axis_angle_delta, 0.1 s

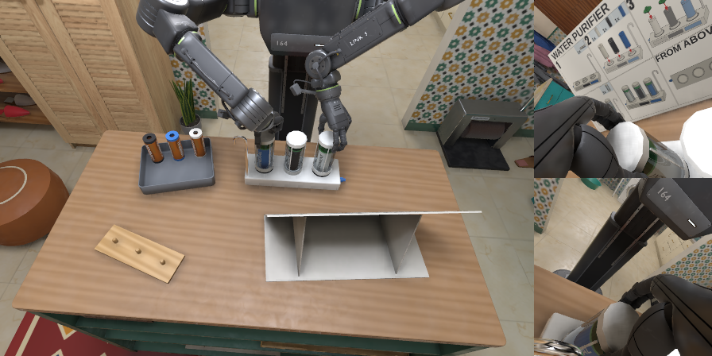R 425 -95 170, 0 0 -100, -94 33 0, 54, tips 13 5 105, 20 71 106, 6 73 105, -9 34 56, -18 33 50. L 424 82 169, 0 0 -100, -84 -54 0, 54, tips 13 -8 105, 20 -75 105, 5 -74 105, -8 -34 56, -18 -33 50. Base. Camera 1013 -55 775, -59 -3 -80, -7 100 2

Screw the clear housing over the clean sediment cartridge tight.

right position: 0.0 0.0 -0.1; rotation: 0.00 -0.01 -1.00 24.8; gripper: 3.5; thumb: 0.1 2.6 -0.4; index: -0.1 -1.1 -0.1; middle: -0.1 -1.3 -0.3; ring: 0.0 0.0 -0.1; little: 0.1 0.0 -0.2
left position: 0.0 0.0 0.0; rotation: 0.00 0.00 -1.00 24.8; gripper: 3.6; thumb: 0.1 -2.2 -0.4; index: 0.0 1.2 -0.1; middle: 0.0 1.3 -0.2; ring: 0.0 0.0 -0.2; little: 0.1 0.0 -0.1
base: 0.0 0.0 0.0
